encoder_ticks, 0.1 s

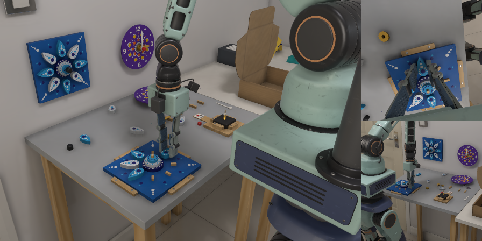R joints 11 45 17 126 -49 15 -45, 398 24 43, 0 0 -100, -100 -7 0, 25. Torso joints 430. Camera -173 578 562, 60 -64 -48, -72 -70 2
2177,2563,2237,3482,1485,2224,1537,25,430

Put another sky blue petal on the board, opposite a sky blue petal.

2168,2570,2227,3480,1480,2215,1544,17,430
